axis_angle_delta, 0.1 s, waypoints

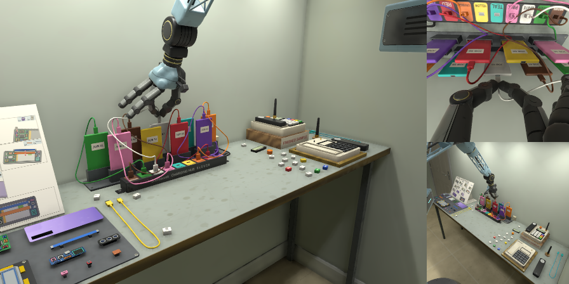R 670 676 1021, 30 27 -92, -55 83 7, 0, tips 0 -11 175, 30 124 157, 0 11 177, -30 126 155. Base. Camera -398 589 1231, 95 -9 -29, -9 -100 0

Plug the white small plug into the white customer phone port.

position: -0.1 -0.1 -0.4; rotation: -0.70 0.05 0.71 0.4; gripper: 0.0; thumb: 0.0 0.0 -0.1; index: 0.0 0.0 0.0; middle: 0.0 -0.7 -0.2; ring: 0.0 0.0 0.0
base: 0.0 0.0 0.0
